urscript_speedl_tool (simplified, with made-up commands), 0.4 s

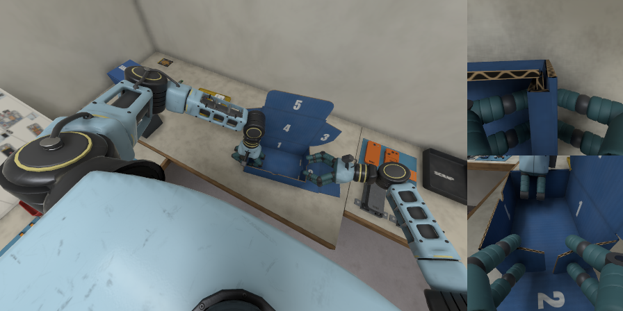R 281 540 226, -82 47 33, 37 -1 93, 48, tips 19 -34 131, 19 30 130, -19 34 131, -19 -32 130. L 56 603 277, -3 99 -11, -94 1 34, 12, tips 19 14 108, 19 -13 107, -19 -15 108, -19 14 108. Base. Head 29 63. Camera 601, 0 89 45, 100 0 0

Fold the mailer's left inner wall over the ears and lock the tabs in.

right: speedl(in_tool([0.016, -0.004, 0.026, 0.00, 0.00, 0.00]), a=5)
right: rq_move(133)
right: set_thumb([0.000, 0.000, 0.000])
right: set_index([0.000, 0.000, 0.000])
right: set_middle([0.000, 0.000, 0.000])
right: set_ring([0.000, 0.000, 0.000])
left: speedl(in_tool([0.001, 0.034, -0.001, 0.00, 0.00, 0.00]), a=5)
left: rq_move(223)
left: set_thumb([0.000, 0.000, 0.000])
left: set_index([0.000, 0.000, 0.000])
left: set_middle([0.000, 0.000, 0.000])
left: set_ring([0.000, 0.000, 0.000])
set_base([0.000, 0.000, 0.000])
set_head([0.00, 0.00])
